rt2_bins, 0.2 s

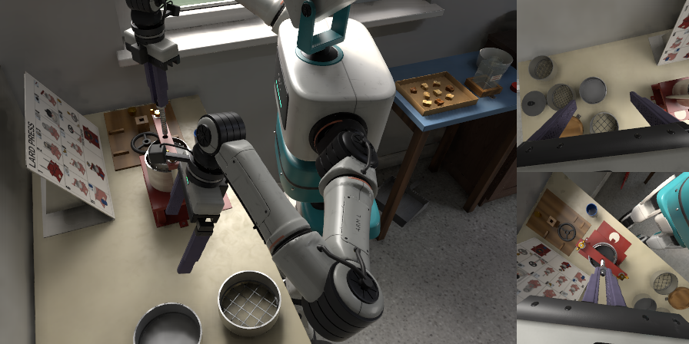R 429 -78 348, 0 0 -100, -72 70 0, 13. L 369 309 312, 34 7 -94, 21 -98 0, 128. Base. Camera 284 798 997, -8 -69 -72, -100 8 4

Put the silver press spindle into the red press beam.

0 128 128 128 129 128 128 254 128 128 128 128 128 128 0 128 128 128
